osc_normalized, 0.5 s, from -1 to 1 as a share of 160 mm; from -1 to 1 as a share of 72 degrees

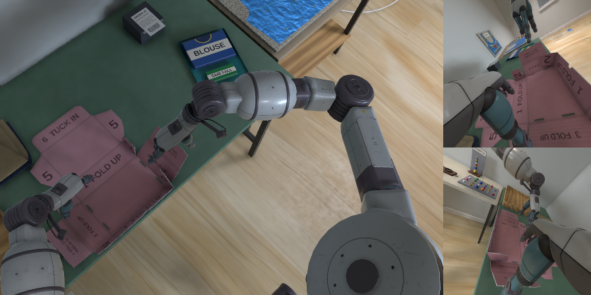R 700 -68 185, 0 0 -100, 33 94 0, 80, tips 21 -10 153, 21 128 153, 8 54 93. L 814 225 96, 4 -13 -99, -30 94 -13, 80, tips 22 9 153, 21 -128 153, 8 -54 93. Base. Camera 312 320 1509, 20 -35 -91, -71 -70 11

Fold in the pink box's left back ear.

[0.127, 0.338, -0.019, 0.000, 0.001, 0.011, 0.16, 0.001, 0.101, -0.001, 0.001, -0.108, 0.005, 0.000, 0.000, 0.000, 0.070, 0.101, -0.103, 0.000, 0.000, 0.000, 0.17, 0.002, -0.105, -0.004, 0.001, 0.111, 0.002, 0.000, 0.000, 0.000, 0.000, 0.000, 0.000]
